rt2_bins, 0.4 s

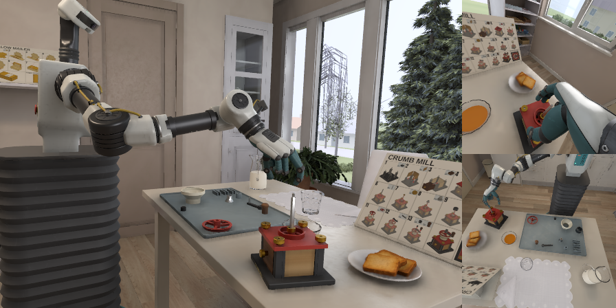R 484 -652 982, 29 13 -95, 44 -90 1, 61, tips 15 10 124, 24 83 125, 6 88 125, -10 40 66, -22 39 59. Base. Camera -38 -1325 1143, 47 87 -12, 88 -47 3

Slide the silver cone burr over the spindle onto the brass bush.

0 144 191 109 124 136 184 123 128 130 128 128 127 128 128 126 128 128 128 128 128 128 128 128 128 128
